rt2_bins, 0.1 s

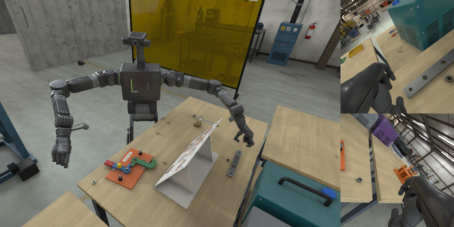R 656 -342 96, 37 -7 -93, 89 31 33, 21, tips 16 22 107, 17 72 108, 6 44 74, -10 40 66, -21 39 60. L 506 641 55, 15 -10 -98, -74 -67 -5, 27, tips 16 -18 106, 16 -76 108, 6 -44 75, -10 -40 66, -22 -39 60. Base. Camera 1277 63 818, -82 11 -56, 10 99 6

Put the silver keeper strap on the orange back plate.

0 128 128 128 128 128 128 200 128 128 128 128 128 128 128 128 128 128 128 128 128 128 128 133 124 124 125 130 140 182 128 128 128 128 128 128 128 128 128 128 128 128 128 128 128 128 128 128
